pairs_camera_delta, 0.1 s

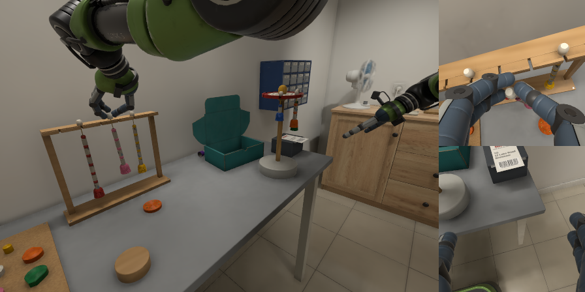R 507 -55 756, -38 47 80, 83 -22 52, 126, tips 0 -75 146, 12 74 147, -12 74 147. L -296 -93 558, -51 52 68, 82 7 56, 3, tips 0 11 145, 12 -5 145, -12 -14 147. Base. Camera 396, -4 -94 -35

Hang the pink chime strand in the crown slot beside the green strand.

R: position x=+0 y=+0 z=+0 | L: position x=+56 y=-15 z=+25 rotation rx=-0.1 ry=+2.8 rz=+1.8 grip=-3 thumb thumb_x=+0 thumb_y=-4 thumb_z=-1 index index_x=+0 index_y=+0 index_z=+0 middle middle_x=+0 middle_y=+7 middle_z=-2 | base forward=+0 left=+0 turn_left=+0.0
